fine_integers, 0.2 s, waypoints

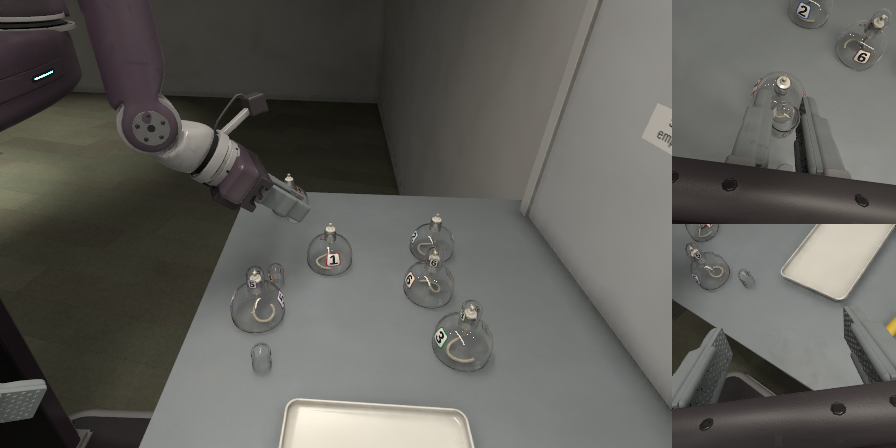R 331 -309 158, 59 57 -57, 65 -76 -8, 94. L 453 78 124, 71 30 -64, 39 -92 -1, 23. Camera 512 -432 423, 0 84 -54, 100 2 3
33095,-30898,15788,-23505,-8119,-11802,9400,45318,7787,12382,-26449,-5246,-12348,2295

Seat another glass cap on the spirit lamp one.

33088,-30902,15783,-23509,-8129,-11815,9400,46360,8219,12212,-26449,-5247,-12344,0
